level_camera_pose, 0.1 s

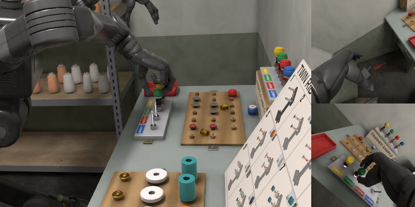R -27 425 1115, 3 100 0, 100 -3 9, 32, tips 15 23 124, 24 70 125, 6 71 125, -10 40 66, -21 39 59. L -79 312 1563, 0 100 0, -99 0 -12, 96, tips 15 12 123, 21 -106 124, 4 -106 125, -13 -107 122, -28 -104 102. Base. Camera 508, -3 39 92, 100 7 0
R493606529503600500600497509032t500500500i500500500m500500500r500500500l500500500 L480578641500600500401500488096t500500500i500500500m500500500r500500500l500500500 B500500500

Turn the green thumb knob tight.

R494607528503600502587497549032
